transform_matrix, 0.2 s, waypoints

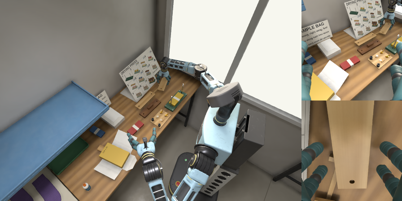R 549 -489 48, 0 1 -100, -100 -9 0, 73, tips 19 -44 131, 19 45 131, -19 45 131, -19 -44 131. L 394 238 403, 58 -75 -33, -79 -61 -1, 112, tips 19 66 131, 19 -66 131, -19 -66 131, -19 66 131. Base. Camera 168 610 1231, 26 -56 -78, -91 -41 -1
right matrix: 0.086 -0.996 0.000 0.549 -0.996 -0.086 0.009 -0.489 -0.009 -0.001 -1.000 0.048; gripper: 0.073; thumb: 0.019 -0.044 0.131; index: 0.019 0.045 0.131; middle: -0.019 0.045 0.131; ring: -0.019 -0.044 0.131
left matrix: 0.188 -0.794 0.578 0.394 -0.265 -0.608 -0.748 0.238 0.946 -0.012 -0.325 0.403; gripper: 0.112; thumb: 0.019 0.066 0.131; index: 0.019 -0.066 0.131; middle: -0.019 -0.066 0.131; ring: -0.019 0.066 0.131
base: 0.000 0.000 0.000

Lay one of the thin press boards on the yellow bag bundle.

right matrix: 0.085 -0.996 0.002 0.550 -0.996 -0.085 0.002 -0.490 -0.002 -0.003 -1.000 0.047; thumb: 0.019 -0.045 0.131; ring: -0.019 -0.045 0.131
left matrix: 0.188 -0.794 0.578 0.394 -0.264 -0.607 -0.749 0.237 0.946 -0.012 -0.324 0.404
